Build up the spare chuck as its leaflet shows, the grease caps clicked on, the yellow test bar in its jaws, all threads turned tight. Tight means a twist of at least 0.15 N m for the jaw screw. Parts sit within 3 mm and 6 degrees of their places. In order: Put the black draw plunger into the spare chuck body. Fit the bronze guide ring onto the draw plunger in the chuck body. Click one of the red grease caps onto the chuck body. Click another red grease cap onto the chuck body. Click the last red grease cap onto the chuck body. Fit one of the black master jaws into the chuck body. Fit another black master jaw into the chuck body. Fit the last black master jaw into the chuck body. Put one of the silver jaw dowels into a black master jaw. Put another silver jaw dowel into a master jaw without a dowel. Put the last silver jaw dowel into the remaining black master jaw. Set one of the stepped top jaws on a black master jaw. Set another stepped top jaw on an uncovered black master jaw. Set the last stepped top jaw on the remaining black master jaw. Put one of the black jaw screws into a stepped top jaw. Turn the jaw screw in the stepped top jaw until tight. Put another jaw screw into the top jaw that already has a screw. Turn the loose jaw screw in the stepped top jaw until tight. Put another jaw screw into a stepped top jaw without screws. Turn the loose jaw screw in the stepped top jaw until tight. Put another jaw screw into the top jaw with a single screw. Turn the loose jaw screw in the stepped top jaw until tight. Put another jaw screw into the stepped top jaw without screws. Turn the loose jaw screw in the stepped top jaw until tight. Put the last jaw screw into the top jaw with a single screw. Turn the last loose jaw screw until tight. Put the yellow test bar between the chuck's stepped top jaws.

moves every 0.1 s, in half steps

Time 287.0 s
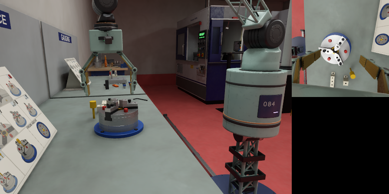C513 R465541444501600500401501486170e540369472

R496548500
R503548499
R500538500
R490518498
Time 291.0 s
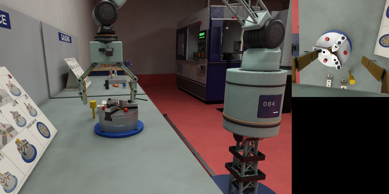C513 R463550446500600500401500485176e535375471

R489500496
R493500474
R496500462
R496500455
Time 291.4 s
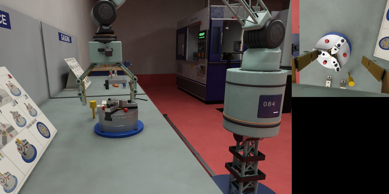C513 R464550442500600500401500483176e535376469

R498498467
R503498486
R502498512
R497500540
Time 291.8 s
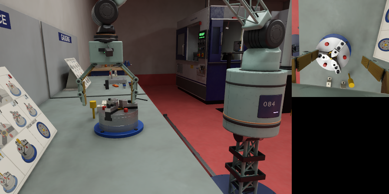C513 R464550441499600501401499484175e536375468

R491500544
R486500525
R489500496
R493500476
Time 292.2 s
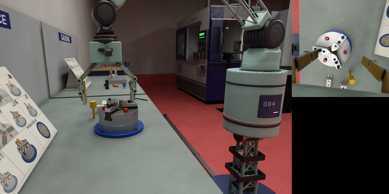C513 R463550445500600500401500484176e534375471

R496500462
R496498455
R498498467
R503498486
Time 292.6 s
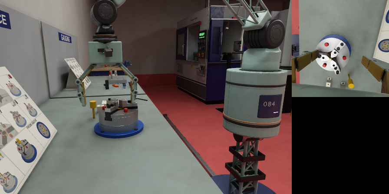C513 R464550439500600501401500484176e535376467

R502498512
R497500540
R491500544
R487500523
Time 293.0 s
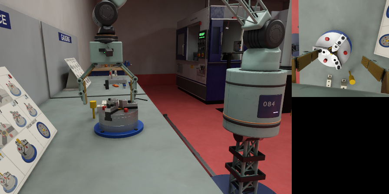C513 R463550446500600500401500485176e535375471

R487500495
R493500476
R496500462
R496498455
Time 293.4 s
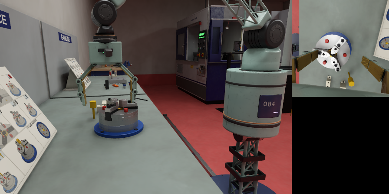C513 R464550442500600500401500483176e535376469

R495498464
hold
hold
R490498494
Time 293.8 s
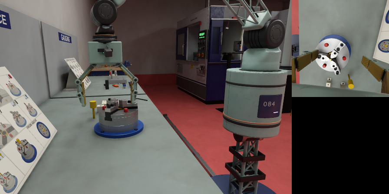C513 R464550439500600501401500484176e535376467

hold
R491498494
R498498499
R503498508
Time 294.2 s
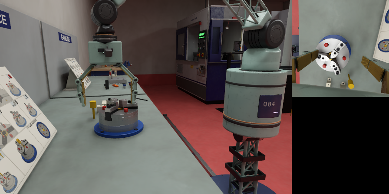C513 R464550439500600500401500484176e536376467

R502498529
R495498545
R487500533
R484500509
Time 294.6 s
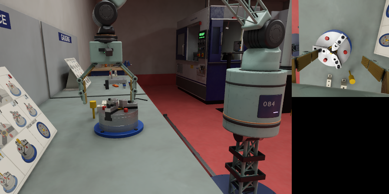C513 R463550446500600500401500485176e535375471

R491500484
R495500470
R497500460
R496502455
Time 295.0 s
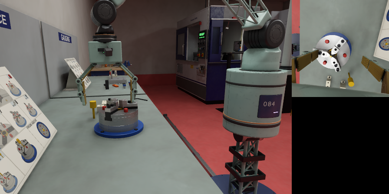C513 R464550441501600500401501483176e535376469

R494502467
R492502482
hold
hold
R498500495
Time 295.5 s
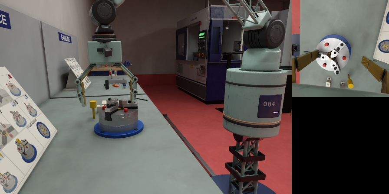C513 R464550439501600501402501483176e535376467

R506500496499500502500
R511500487499478502500
R515500478499450502500
R518500471500430500500
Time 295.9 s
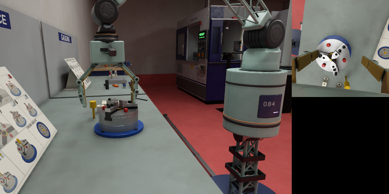C513 R466550437500600500406500466175e537375466

R519500469500428500500
R508500469500454500500
R498500471
R490500472
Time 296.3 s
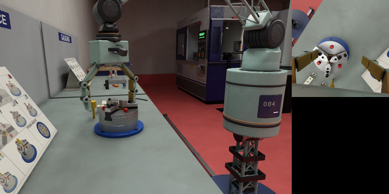C513 R469550432500600501424501435176e538375462

R483500472498506499500
R470498488497530501500
R456498508497556503500
R450496523498572506500
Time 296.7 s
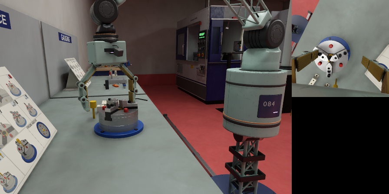C513 R467550434502600501415502448176e536377463

R452498528499574504500
R457498532500574504500
R462498536502574505500
R467496539502574505500
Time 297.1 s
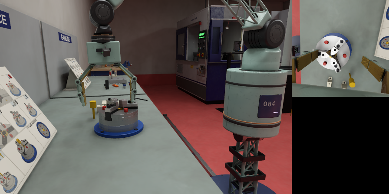C513 R463550443502600499400502491176e534377470

R470498542502576505500
R476498544502576505500
R481498542503572503500
R489498528503552503500
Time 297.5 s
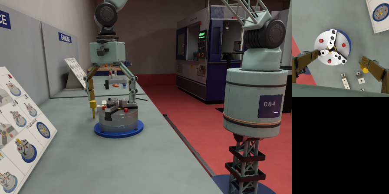C513 R465550452501600499407502536176e534374476

R497498512
R504498501504512501500
R509496499
R507486498
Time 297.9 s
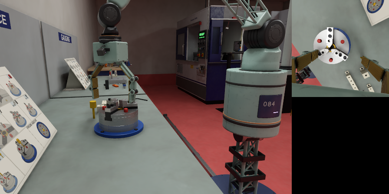C513 R466550454500600499411500546175e536372477

R504472500
R500458500
R503448499501502498460
R510454496501510498460
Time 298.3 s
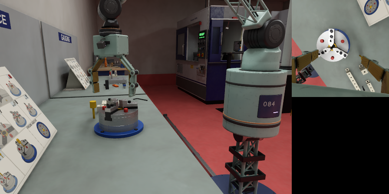C513 R467542454500600500412500547175e540367478

R523470492500520500460
R545484484500536500460
R563488478501550498460
R571498474501558498460
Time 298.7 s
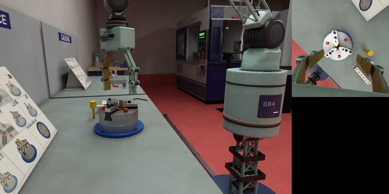C513 R475537451499600500426500567135e547361476

R568508475501558498460
R554516483501544498460
R535520488499528497460
R515528495499514497460
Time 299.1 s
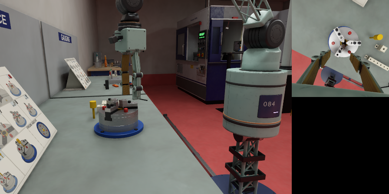C513 R486540447499600500452499588080e551359472

R505530498499504497460
R498520499499498497460
R496508499501498498460
R498500499500500500463
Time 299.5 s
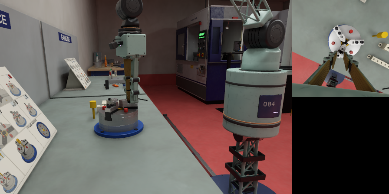C513 R487544447500600500453500588023e548362471

hold
hold
hold
hold
R501500496500534500500
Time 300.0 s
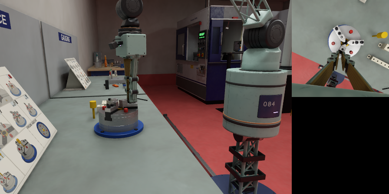C513 R487544447500600500453500588010e548362471

R502500494500566500500
R500500494500556500500
R501500498498524499500
hold
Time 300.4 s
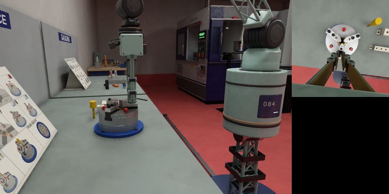C513 R487544446500600501484499599011e549362471

R500500500
R500500500500500500510
R500500500501500498508
hold
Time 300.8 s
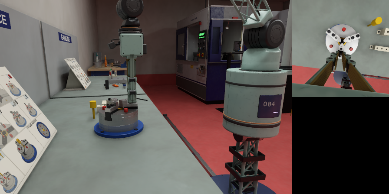C513 R487544446500600500484500599021e549362471

hold
hold
hold
R504498500500500500522
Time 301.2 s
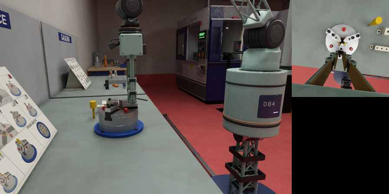C513 R487544446500600500484500599020e548362471

R510496502
R510498502
R506502502
R502508501500500500500
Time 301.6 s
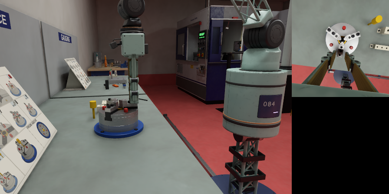C513 R489544446500600500484500599042e549361471

R500512500
R500514500
R500512500
R500506500
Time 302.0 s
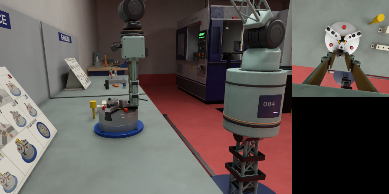C513 R489546446500600500484500599042e548362470

hold
hold
R500500500500500500472
hold
hold
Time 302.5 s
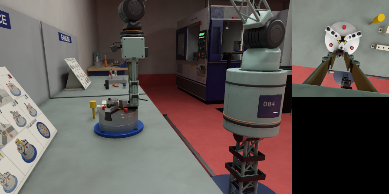C513 R489546446500600500484500599031e548363470

hold
hold
hold
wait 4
R499500502500500500510
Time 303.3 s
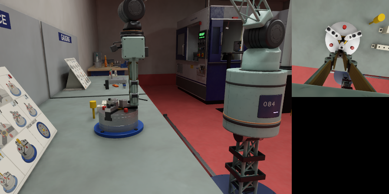C513 R489546446500600500485500599023e548363470

hold
hold
hold
hold
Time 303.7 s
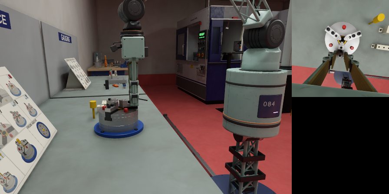C513 R489546446500600500485500599034e548363471

hold
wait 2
R500492500
R500484500
R500470500
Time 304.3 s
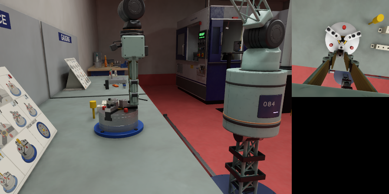C513 R489545446500600500485500599034e549362471

R499464502500498500495
R494466515500490500500
R487472532500480500500
R475482557501462498500
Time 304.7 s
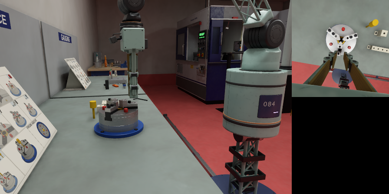C513 R487538449500600500478500597029e552358474

R466490579501446498500
R461502592500438500500
R459508598502434501500
R459510598502432501500
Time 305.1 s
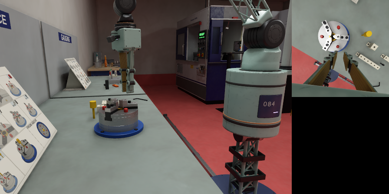C513 R480537467500600499439501579029e548358486

R456514599502432501500
R458514601502432501500
R459516602503432503500
R458520600503432503500
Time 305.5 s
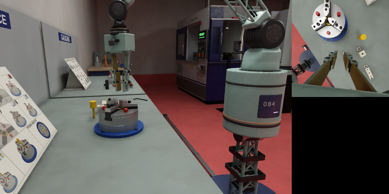C513 R471540488501600499409501540029e541362498

R458522600503432503500
R458524600504432501500
R458526600504434501500
R458528600503434503500
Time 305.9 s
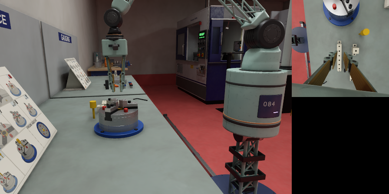C513 R462545508501600499400501492029e534368511

R458528600503434503500
R459532598503434503500
R458536595501434503500
R463540588503440503500
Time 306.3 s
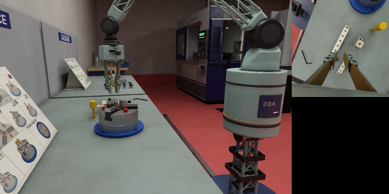C513 R454551529501600499416500447029e527376524

R467540577503448503500
R477536551503464503500
R486532529503480503500
R494518509503492503500
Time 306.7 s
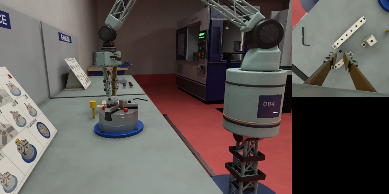C513 R449559541501600499434500425029e522383531

hold
R500500500
hold
hold
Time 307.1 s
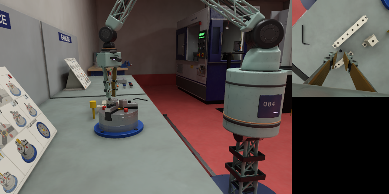C513 R449560541500600500434500425029e522383531

hold
hold
hold
R501508498
R501518498
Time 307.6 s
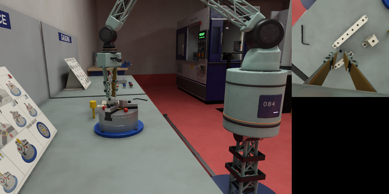C513 R449561541500600500434500425029e522384531

R500524500
R500522500
R500514500
R500510500
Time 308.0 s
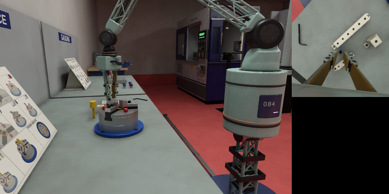C513 R449565541500600500434500425029e520386531

hold
hold
R500500500500500500471
hold
hold
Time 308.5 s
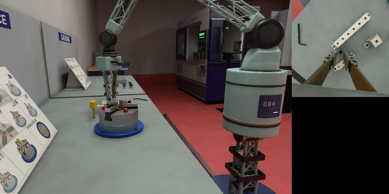C513 R449565541500600500434500425027e520387531

hold
hold
hold
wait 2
R501486498
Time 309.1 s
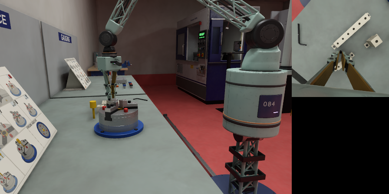C513 R449565541500600500434500425010e520387531

R503468493500504500500
R513448473500512500500
R524438449501522498500
R534438425501532498500
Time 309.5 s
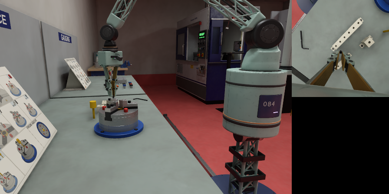C513 R451556536499600500428499431010e525379527

R540444410501538498500
R543454403499542497500
R546460400499544497500
R546464400497544497500
